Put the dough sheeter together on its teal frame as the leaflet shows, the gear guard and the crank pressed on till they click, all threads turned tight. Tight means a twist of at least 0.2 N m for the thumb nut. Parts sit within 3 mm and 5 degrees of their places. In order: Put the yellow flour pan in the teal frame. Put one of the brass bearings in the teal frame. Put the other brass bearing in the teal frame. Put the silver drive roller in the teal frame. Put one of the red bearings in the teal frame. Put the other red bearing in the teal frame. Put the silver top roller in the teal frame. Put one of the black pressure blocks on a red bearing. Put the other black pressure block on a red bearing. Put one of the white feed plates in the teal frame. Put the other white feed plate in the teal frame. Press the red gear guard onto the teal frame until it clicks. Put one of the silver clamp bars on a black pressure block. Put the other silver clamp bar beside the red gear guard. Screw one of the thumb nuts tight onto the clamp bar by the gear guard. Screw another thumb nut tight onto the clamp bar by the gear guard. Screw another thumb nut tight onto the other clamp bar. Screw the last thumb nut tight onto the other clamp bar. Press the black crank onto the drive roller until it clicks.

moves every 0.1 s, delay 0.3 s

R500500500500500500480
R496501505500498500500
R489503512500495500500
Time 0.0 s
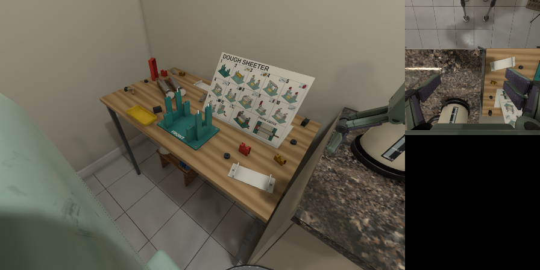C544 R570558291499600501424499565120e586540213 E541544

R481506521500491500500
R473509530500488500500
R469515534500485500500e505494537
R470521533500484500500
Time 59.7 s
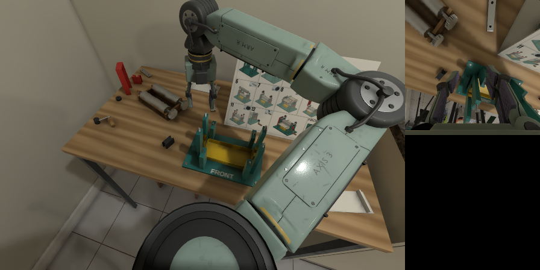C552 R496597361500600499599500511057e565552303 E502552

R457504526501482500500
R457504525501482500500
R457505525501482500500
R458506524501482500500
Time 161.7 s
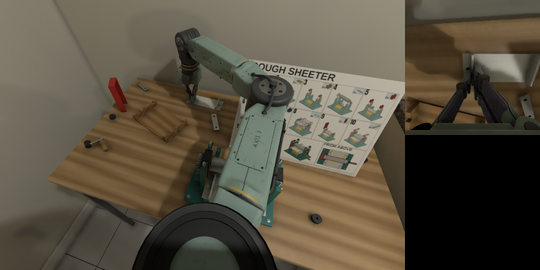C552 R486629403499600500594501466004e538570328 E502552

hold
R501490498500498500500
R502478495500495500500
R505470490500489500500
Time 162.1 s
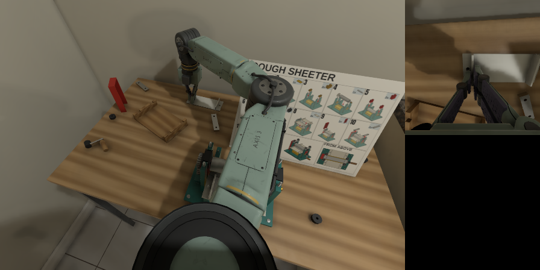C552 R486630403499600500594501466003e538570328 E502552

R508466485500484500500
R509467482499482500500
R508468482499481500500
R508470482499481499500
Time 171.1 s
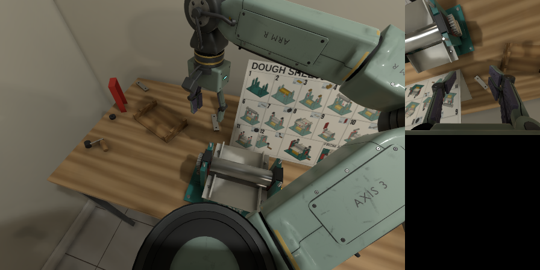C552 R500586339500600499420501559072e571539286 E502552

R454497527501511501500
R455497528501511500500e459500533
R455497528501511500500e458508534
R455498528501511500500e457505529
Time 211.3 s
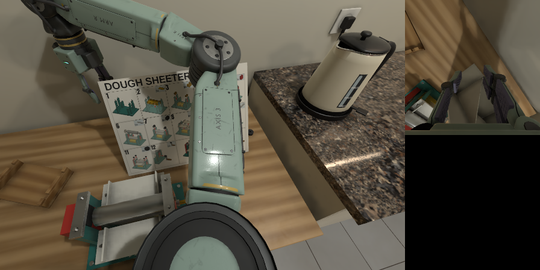C552 R423587360500600500540501591046e506549333 E502552

R543522520500487500500
R542524519500487500500
R536525516500489500500
R528524512500492499500
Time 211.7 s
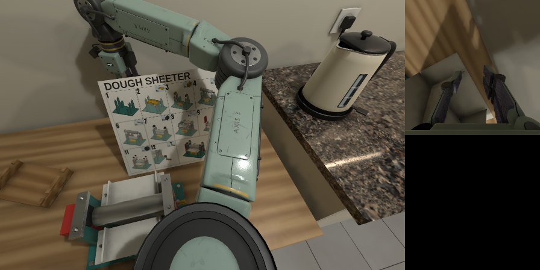C552 R440595371499600500521500598046e520551331 E502552

R519521508501495499500
R508514504
R504509501500499500500
R501505500
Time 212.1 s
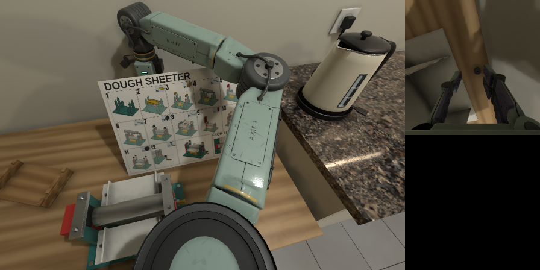C552 R456606378499600500505500600046e531558329 E502552

R500503500
hold
hold
hold
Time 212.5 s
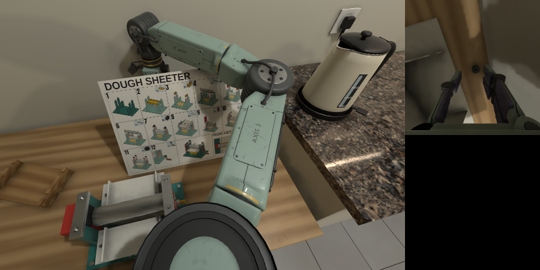C552 R459611379499600500502500600046e534561329 E502552

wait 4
Re500485497
Re498469494
Re496464492
Re494465491
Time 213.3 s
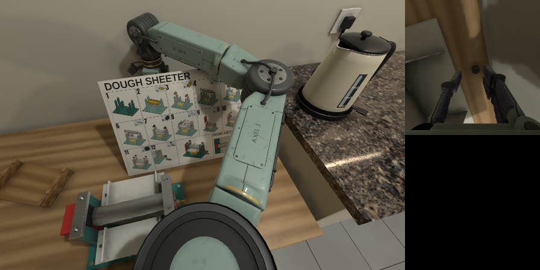C552 R459611379499600500502500600046e534561329 E502552

Re492466490
Re489466490
Re488469490
Re486470489
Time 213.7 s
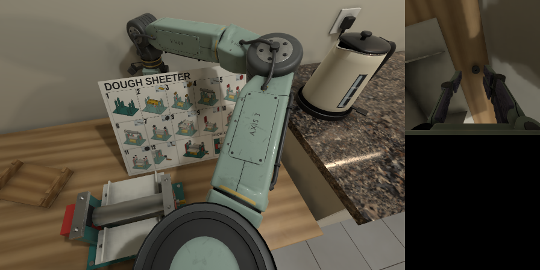C552 R459612379500600500502500600046e532547325 E502552

R501500500e486475491
Re492486494
hold
hold
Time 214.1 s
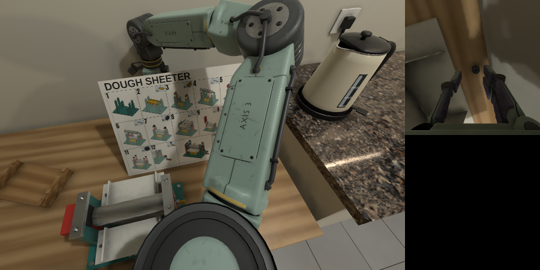C552 R459611379500600500502500600046e526532321 E502552

hold
R507518505e510520509
R512536509e519540516
R509539507e516541515
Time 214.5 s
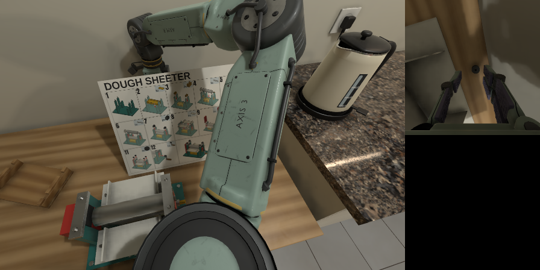C552 R459611379499600500502500600046e524529319 E502552

R503530502e510531510
R500518499e504518506
R500511500
R500506500
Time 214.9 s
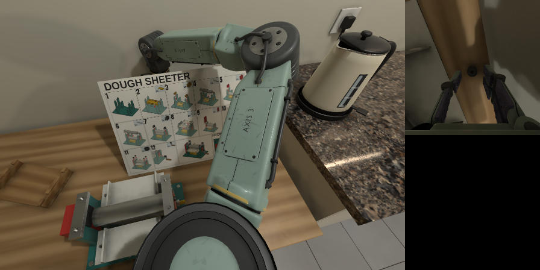C552 R462625381499600500502500600046e530542324 E502552

hold
hold
R500499500500500500470
hold
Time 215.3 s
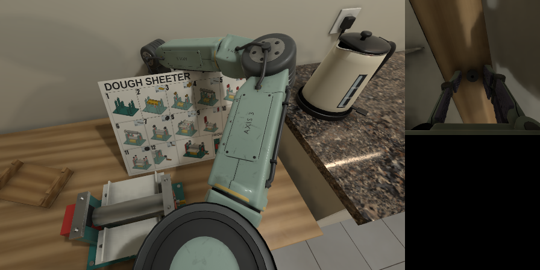C552 R462629381499600500502500600046e531547326 E502552

R500500500
hold
hold
hold
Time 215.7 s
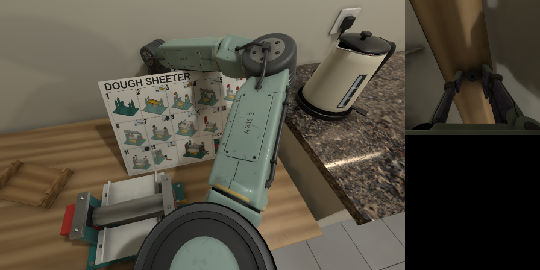C552 R462629381499600500502500600035e531547326 E502552

hold
hold
hold
hold
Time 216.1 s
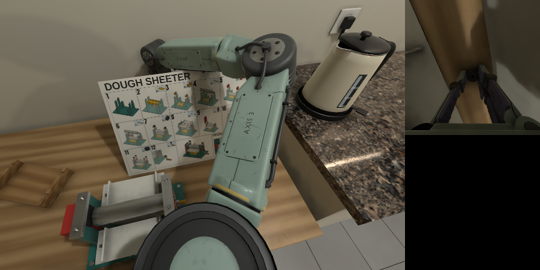C552 R462629381499600500502500600023e531547326 E502552

R500489500e502502500
R500476500e504501499
R500463499e503494497
R498454497500498500500e502494497
R493452492500493500500e501499499
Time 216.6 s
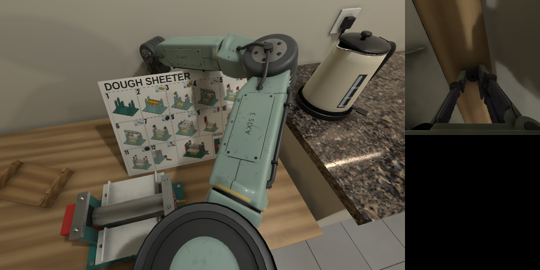C552 R462626381499600500502500600023e532547326 E502552

R488456486499488499500e497500501
R480462484499484499500e489495503
R472468485499482499500
R467473487500481500500
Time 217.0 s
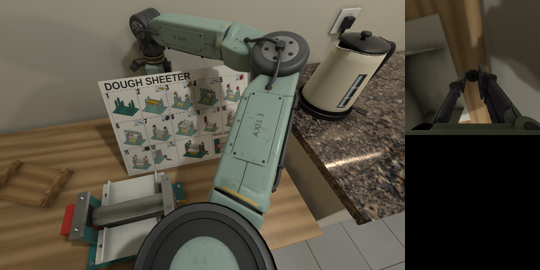C552 R460606379499600501495499600023e534545324 E502552

R465475489500482500500
R463476490500482500500
R463477490500482500500
R463478491500482500500
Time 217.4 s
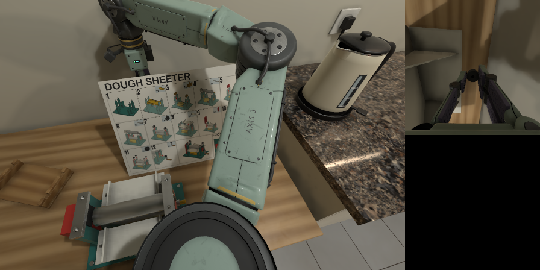C552 R448593373500600500468499595023e527542326 E502552

R463478490500481500500
R466480488500481500500
R470481485500482500500
R475483482501483500500
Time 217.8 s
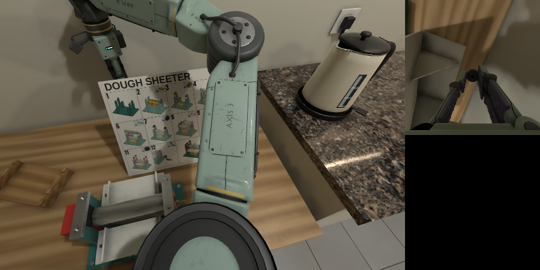C552 R432582369500600500443500582023e512539328 E502552

R479484479501482500500
R484487477500482500500
R488489474499482500500
R491490470499481500500
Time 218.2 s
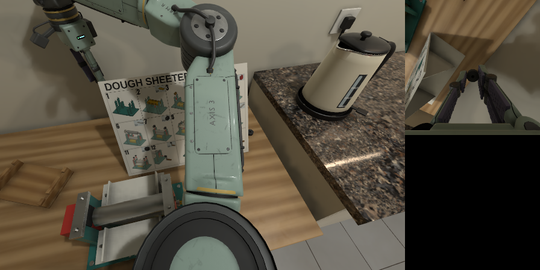C552 R419574362500600501423500563023e501537328 E502552

R494490467500481500500
R499492466500482500500
R502494464499482500500
R505495461499482500500
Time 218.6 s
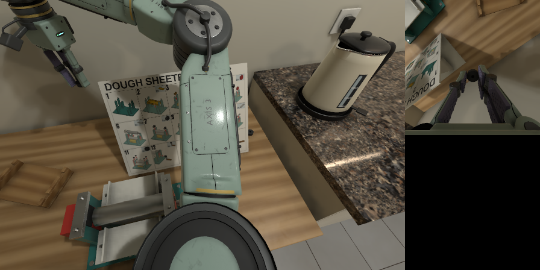C552 R414569349500600500408500539023e498535327 E502552

R508496459499482499500
R510498458499482499500
R512499456499482499500
R513499457499482500500
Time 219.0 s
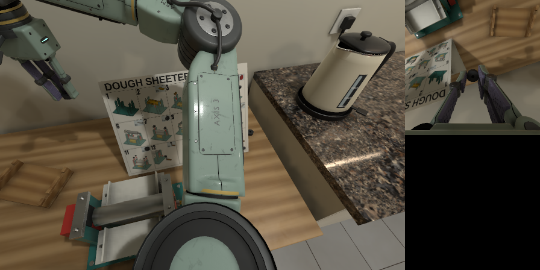C552 R415566333499600501401499512023e501533326 E502552

R513499457499482500500
R512501458499482499500e503499499
R512502458499482499500
R513503459499482499500
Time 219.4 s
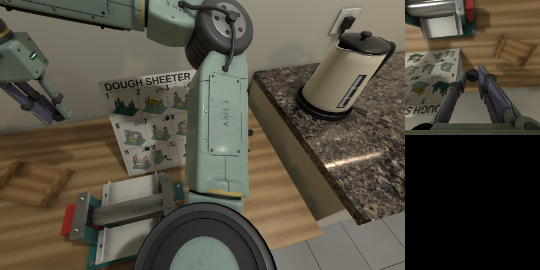C552 R420565314499600501401499483023e505534326 E502552

R513504460499482499500
R512506461499482499500
R512508462499482500500
R512511464499482500500
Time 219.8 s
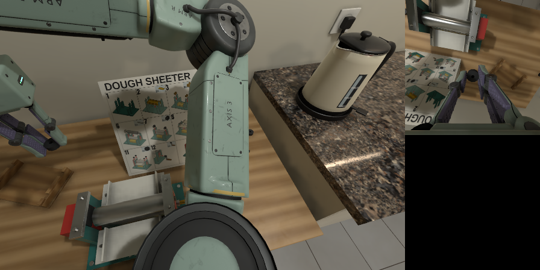C552 R426566295499600501410500457023e506534326 E502552

R512514466499482499500
R511517467499482499500
R511521468499482500500
R510524474499485500500
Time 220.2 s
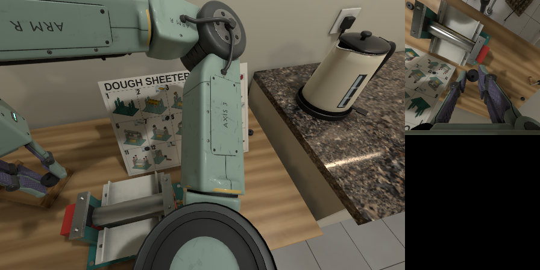C552 R431570279499600501425500434023e502536328 E502552

R508525482499489499500
R504520489499494499500e495506502
R501514495
R500508499500499501500
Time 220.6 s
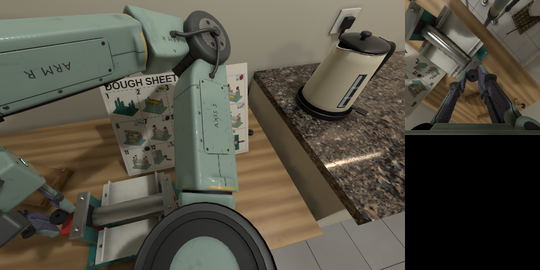C552 R436580266499600501444500417023e496540329 E502552

R500504500
R500501500500500500500
hold
hold
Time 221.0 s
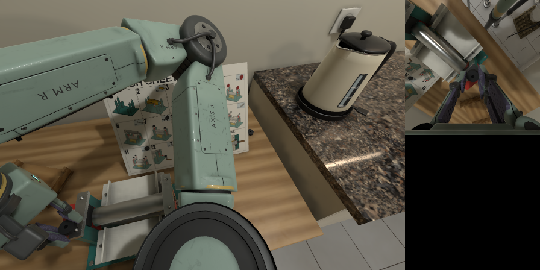C552 R436585264499600500447500415023e495541330 E502552

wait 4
R501503500499500499500
R502506500
R501506500
R500505500500504500500
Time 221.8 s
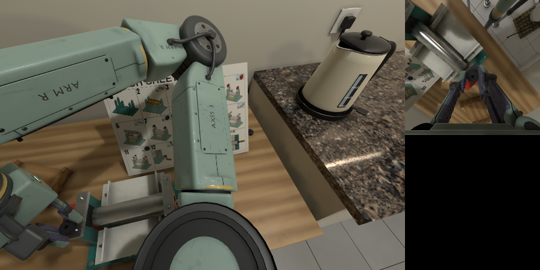C552 R436585264500600500447500415023e495542330 E502552

R500503500499523500500
R500502499499544500500e512486495
R500502499500552500500e506493497
R500502499500555500500e502500500
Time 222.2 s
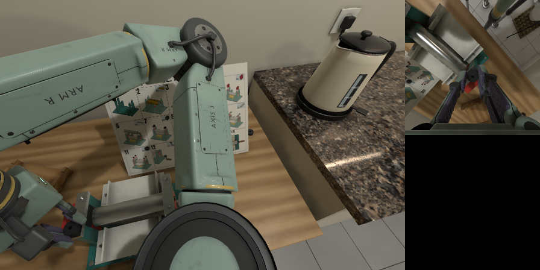C552 R437587264500600499441500419023e495543331 E502552

R500502499500556501500e503499500
R500502499500555501500e502500500
R499502499500556501500e502500500
R499502500500554500500e501500500
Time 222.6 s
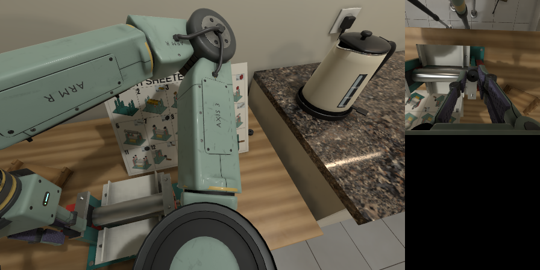C552 R437588264500600499401500484023e499539329 E502552

R499502500500556501500e499502501
R499502500500555501500e498504502
R499502500500555501500e499501501
R499502500500556501500e499501500
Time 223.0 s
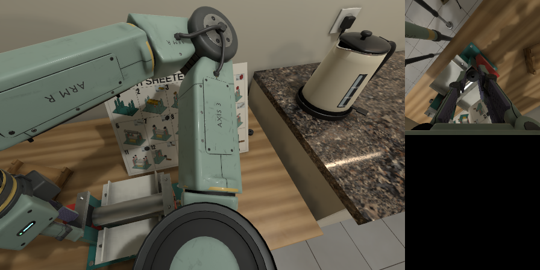C552 R437588264499600499422500563023e499538329 E502552

R499502500500555501500e501498499
R499502501500555500500e500498499
R499502501500556500500e500498500
R499502501500554501500e499500500
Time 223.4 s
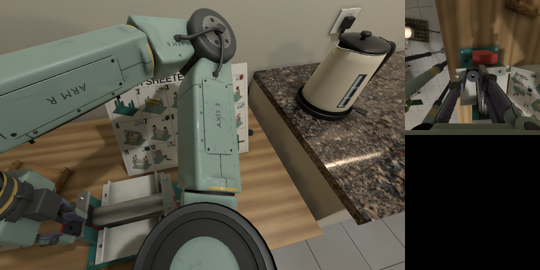C552 R436588264498600500494500600023e499539329 E502552

R500502501500556501500e498502501
R500502501500556501500e497504502
R500502501500555500500e499501500
R500502501500555500500e505492496
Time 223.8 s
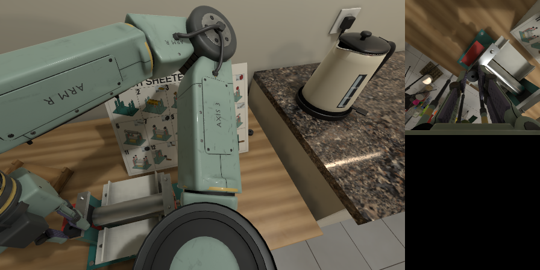C552 R436588264498600501570501571023e499538329 E502552

R500502501500555501500e508488494
R500502501500552501500e509487494
R500502501500532500500
R500502501500511500500
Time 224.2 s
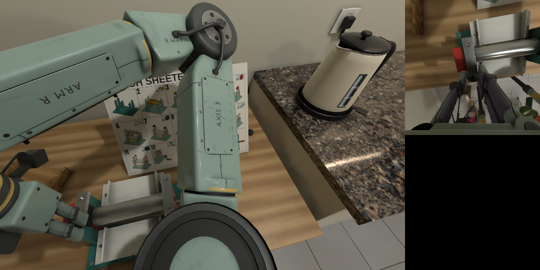C552 R436588264500600501600500496023e499537328 E502552

hold
hold
R500501501500501500510
R500501500500502500506
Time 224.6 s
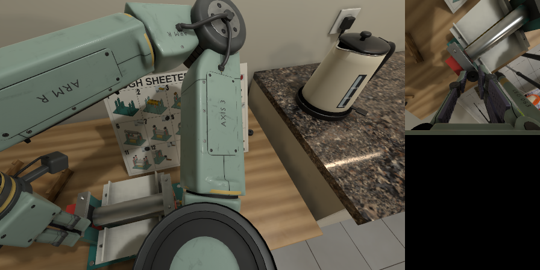C552 R436588264500600501591500459023e501533326 E502552

hold
R500501499499497501500
R500501499499477500500e491520511
R500500500500456500500
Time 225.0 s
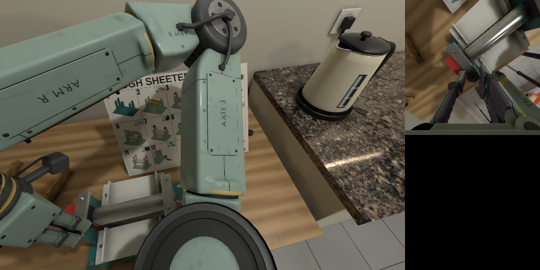C552 R436588264500600501590500457030e502532326 E502552

R500500500500447500500e476536515
R500500500500445500500
R500501500501446499500e488515505
R500500500501446499500e497501500
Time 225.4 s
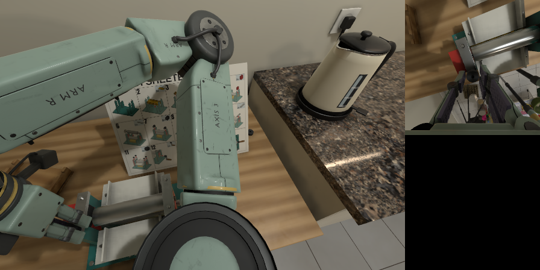C552 R436588264499600500600501501029e498540329 E502552

R500499499500445500500e500498499
R500500499500445500500e500501501
R500501500500445500500e501500500
R500500500500446499500e500501501
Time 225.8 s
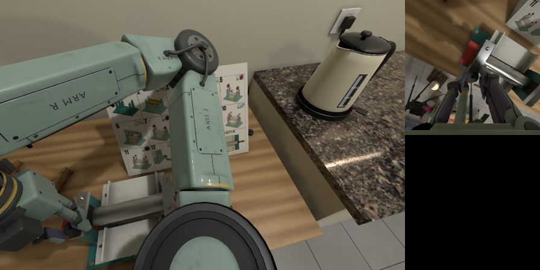C552 R436588264499600500568500574029e492548332 E502552

R500500500500445499500e500499500
R500500500500445500500e500500500
R501500501500446500500e502500500
R501500500500445500500e502498499
